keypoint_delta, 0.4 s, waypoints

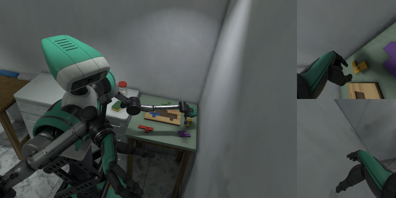R 28 446 290, 93 23 -28, -27 -8 -96, 96, tips 15 -12 123, 21 106 124, 4 106 125, -13 107 122, -28 104 102. L 389 1026 1157, -8 85 51, -99 -1 -14, 15, tips 15 -26 124, 15 -68 125, 7 -43 74, -10 -40 66, -21 -39 60. Base. Camera 1097, 5 61 79, 100 -8 0

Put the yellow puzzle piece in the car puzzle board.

R499500500500499501500499501 L502544498497499500506499501t500500500i500500500m500500500r500500500l500500500 B500500500
